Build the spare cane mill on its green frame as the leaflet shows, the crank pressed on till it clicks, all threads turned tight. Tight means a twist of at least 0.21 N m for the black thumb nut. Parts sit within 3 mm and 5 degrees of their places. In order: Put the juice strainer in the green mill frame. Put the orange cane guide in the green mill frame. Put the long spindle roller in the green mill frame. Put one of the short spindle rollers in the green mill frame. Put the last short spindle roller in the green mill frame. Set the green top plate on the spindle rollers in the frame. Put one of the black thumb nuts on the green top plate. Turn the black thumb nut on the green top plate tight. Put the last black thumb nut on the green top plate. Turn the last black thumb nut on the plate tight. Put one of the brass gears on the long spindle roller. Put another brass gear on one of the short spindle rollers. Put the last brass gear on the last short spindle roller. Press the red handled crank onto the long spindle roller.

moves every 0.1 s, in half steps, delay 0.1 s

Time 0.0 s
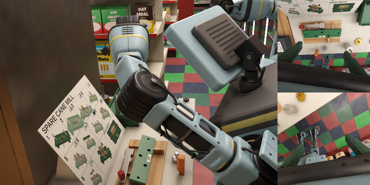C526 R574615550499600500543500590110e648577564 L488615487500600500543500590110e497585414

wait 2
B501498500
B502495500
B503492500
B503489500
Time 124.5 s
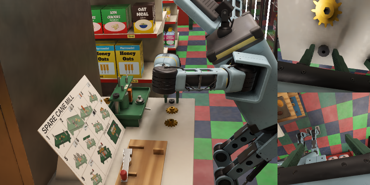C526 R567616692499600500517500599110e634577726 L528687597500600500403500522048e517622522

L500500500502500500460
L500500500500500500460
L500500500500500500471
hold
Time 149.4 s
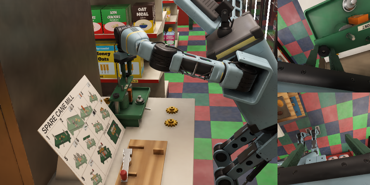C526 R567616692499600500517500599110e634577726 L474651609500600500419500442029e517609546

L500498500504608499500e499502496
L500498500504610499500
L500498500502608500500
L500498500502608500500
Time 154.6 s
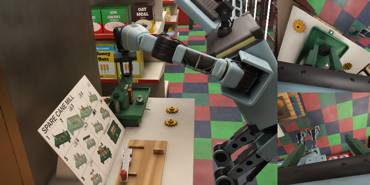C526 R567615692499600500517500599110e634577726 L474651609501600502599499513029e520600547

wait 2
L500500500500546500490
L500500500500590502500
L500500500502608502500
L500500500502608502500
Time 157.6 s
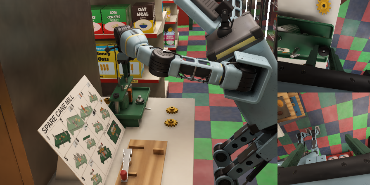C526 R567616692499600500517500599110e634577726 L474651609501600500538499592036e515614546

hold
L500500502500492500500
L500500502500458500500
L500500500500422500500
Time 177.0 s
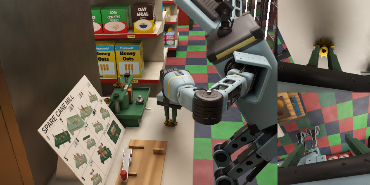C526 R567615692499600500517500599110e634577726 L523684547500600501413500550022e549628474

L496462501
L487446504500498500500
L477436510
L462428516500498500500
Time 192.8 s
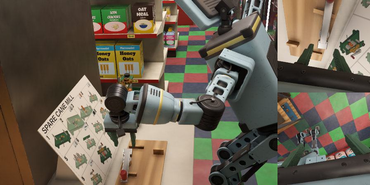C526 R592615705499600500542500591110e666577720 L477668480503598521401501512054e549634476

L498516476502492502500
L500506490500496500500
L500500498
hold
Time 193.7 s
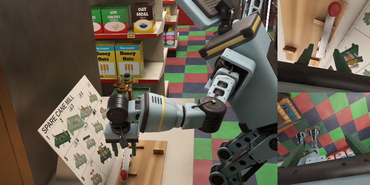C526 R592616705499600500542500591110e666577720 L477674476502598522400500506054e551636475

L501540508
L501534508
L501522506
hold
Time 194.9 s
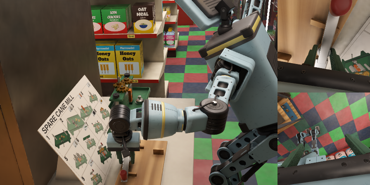C526 R592615705499600500542500591110e666577720 L477683478502598522400500507034e553637474

hold
L500480500
L500460502500498500500
L498448511500492500500
L496444523498482500500
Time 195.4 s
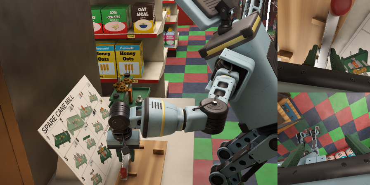C526 R592615704499600500542500591110e666577720 L477679478501597522400500506034e552636474

L492440548496470501500
L489440571496460499500
L489448579498452498500
L490460575499444496500
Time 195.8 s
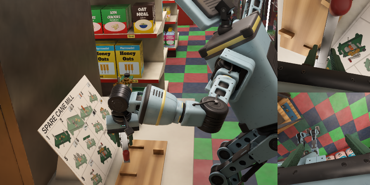C526 R592615704499600500542500591110e666577720 L476667488497598520401500485034e551635475

L492472562501434494500
L491476556501426494500
L491472566499422492500
L489466583499422492500
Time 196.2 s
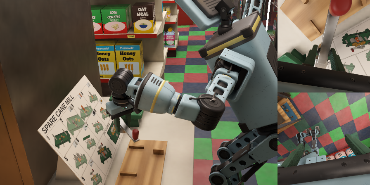C526 R592615705499600500542500591110e666577720 L474660502492598517419504441034e548633476

L489464591499420492500
L489462591501420492500
Re498500500 L489462591501422492500e447468535
L491464591499422492500e446462539
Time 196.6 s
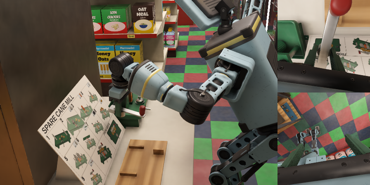C526 R592615705499600500542500591110e666577720 L472653521490599511467507406034e539629481

L491460591499422494500e445460546
L491464593501422492500e446458551
L491462593501420492500
L490464589499420492500
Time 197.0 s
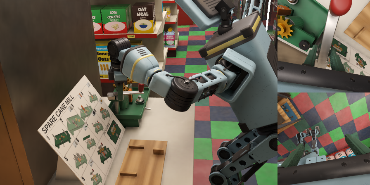C526 R592616705499600500542500591110e666577720 L470645541491600505524507403034e527621491

L493468578499422492500
L495474566501422492500
L496478561501424494500
L494480564501430494500
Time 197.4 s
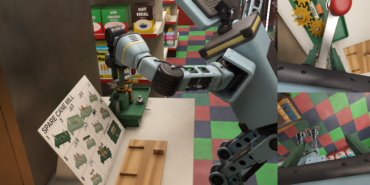C526 R592616705499600500542500591110e666577720 L468639558496600500574503433034e517613504

L492482576501444496500
L490488587502458498500e476472563
L492498572502468500500
L496504547502472500500
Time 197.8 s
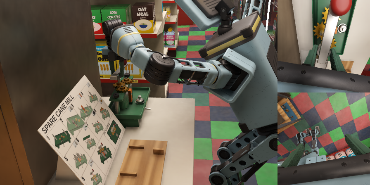C526 R592615705499600500542500591110e666577720 L467635574500600500596500470034e511607518

L499506520502482500500
hold
hold
hold
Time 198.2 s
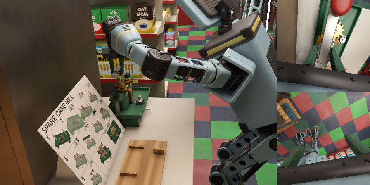C526 R592616705499600500542500591110e666577720 L466636581500600500599500484034e509606522

L500498500
L500502500
L502506500502502500500
L502510500
L502510500
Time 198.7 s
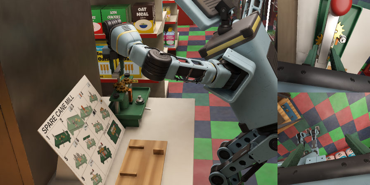C526 R592616705499600500542500591110e666577720 L466637581500600501599500483034e509607521

L502510500
L500510500
L500510500
L500510500
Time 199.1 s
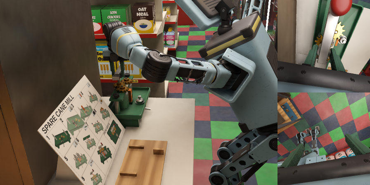C526 R592615705499600500542500591110e666577720 L466640581500600501599500483034e509608521

L502508500
L502510500
L500498500500500500500
hold
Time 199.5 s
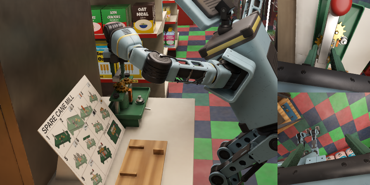C526 R592615705499600500542500591110e666577720 L466641581500600502599500483034e509609520

hold
hold
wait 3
L502500500
L502506500
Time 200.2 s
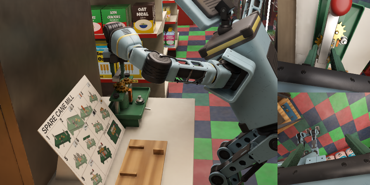C526 R592615705499600500542500591110e666577720 L466641581500600501599500483034e509609520

L500510500
L500510500
L502508500
L502512500
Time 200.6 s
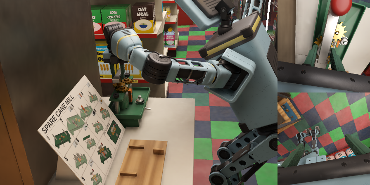C526 R592615705499600500542500591110e666577720 L466642581500600502599500483034e509609520

L500512500
L500514500
hold
hold
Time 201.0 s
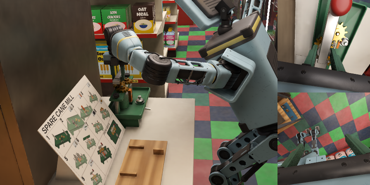C526 R592615705499600500542500591110e666577720 L466644581500600502599501483034e509610519

hold
L500514500
L500520500
L500526500
L500530500
L500536500
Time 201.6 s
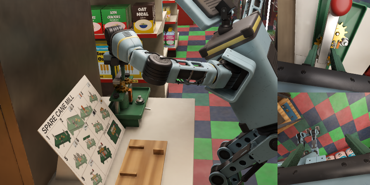C526 R592615705499600500542500591110e666577720 L466644581499600502599501483034e509610519

L500538498
hold
hold
hold
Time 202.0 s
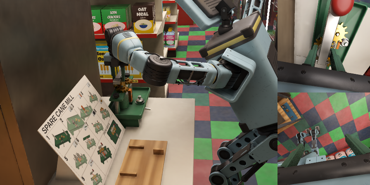C526 R592616705499600500542500591110e666577720 L467645581499600503599501483033e509611519

L500522500
L500516498
L500508498
L500504498
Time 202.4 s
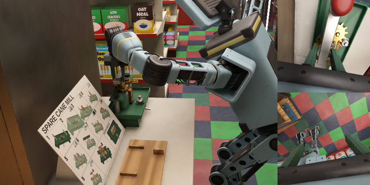C526 R592616705499600500542500591110e666577720 L466645581499600502599501483034e509611519

hold
hold
L500502500
hold
L500500498
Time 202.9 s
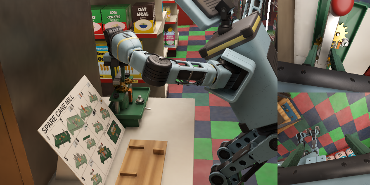C526 R592615705499600500542500591110e666577720 L466645581500600502599501483034e509611519

hold
hold
hold
L502498500
hold
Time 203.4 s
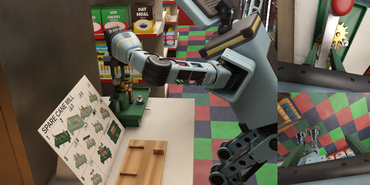C526 R592615705499600500542500591110e666577720 L466645581500600503599500483034e509611519

hold
hold
L500486498
L500474498
L500462500498500500500
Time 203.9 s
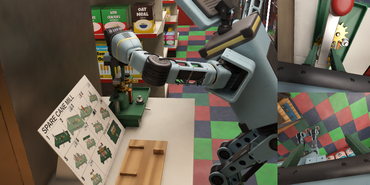C526 R592616705499600500542500591110e666577720 L466645581500600502599500483034e509611519

L502452502
L502468502
L498478500
L498488500
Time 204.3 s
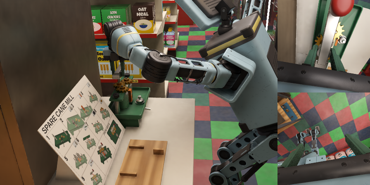C526 R592615705499600500542500591110e666577720 L467638581500600501599500483034e509608521

L500494500
hold
hold
L500500500
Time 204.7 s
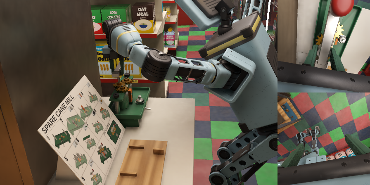C526 R592615705499600500542500591110e666577720 L466637581500600501599500483034e509607522

L500504500
L500508500500502500500
L500510500
L502510500
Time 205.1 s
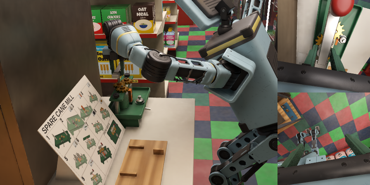C526 R592615705499600500542500591110e666577720 L466638581500600501598500482034e509608521

L502510500
L500510500
L500508500
L500510502
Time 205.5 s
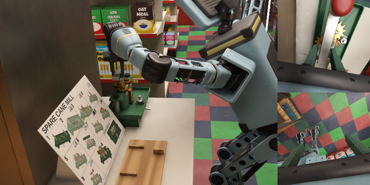C526 R592615705499600500542500591110e666577720 L466641581500600501598500482034e509609521

L500510500
L500510500
L500510500
L500510500
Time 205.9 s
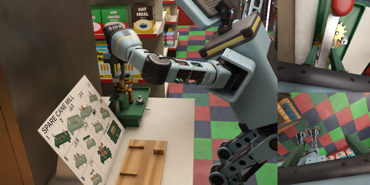C526 R592615705499600500542500591110e666577720 L466643581500600501598500482034e509610520

L500510500
L500510500
L500510500
L500508500
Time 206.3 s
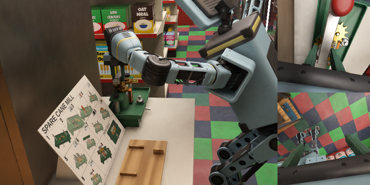C526 R592615705499600500542500591110e666577720 L466645581500600501598500482034e509611519

L500498500
hold
hold
hold
